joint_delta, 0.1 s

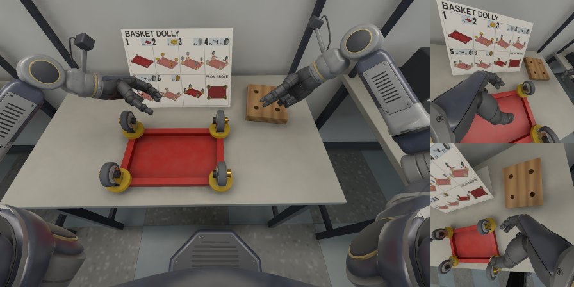R joints 51 73 -65 83 96 -90 77, 505 -154 216, -33 83 -45, 61 -17 -77, 70, tips 15 4 124, 24 90 125, 6 89 125, -10 40 66, -21 39 59. L joints 70 74 -76 98 101 -65 46, 488 185 218, -20 -75 -62, -95 1 30, 70, tips 15 -4 124, 24 -89 125, 6 -89 125, -10 -40 66, -21 -39 59. Torso joints 551. Base. Head 0 57. Camera 103 0 599, 54 0 -84, 0 -100 0

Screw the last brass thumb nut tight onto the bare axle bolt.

R540492504536484516418499t500500501i500500501m500500500r500500500l500500500 L541489508511496488391499t500501500i500500500m500500500r500500500l500500500 T498 B500500500
